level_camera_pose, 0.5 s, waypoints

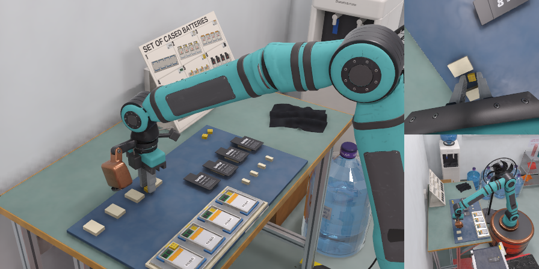R -143 832 1080, 0 100 0, 68 0 -73, 23. Camera 863, 0 53 85, 100 0 0
R464708520500600500568500427023

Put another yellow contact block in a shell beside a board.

R464707520500600500569500427012
